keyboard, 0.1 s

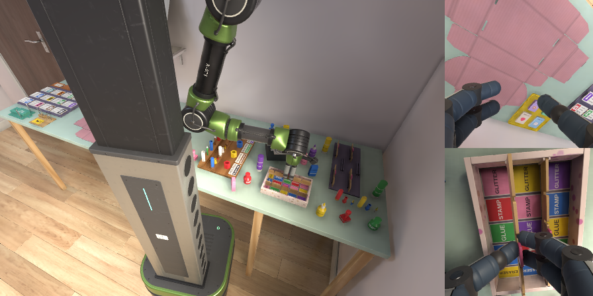R 265 726 634, -1 100 -4, -41 -4 -91, 0, tips 0 -7 144, 12 7 146, -12 7 146. L -546 512 1060, -19 96 21, -98 -17 -8, 39, tips 0 29 145, 12 -27 146, -12 -27 146. Base. Camera 792, -1 67 74, 100 1 0

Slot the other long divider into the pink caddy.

R> a1 f1 s1
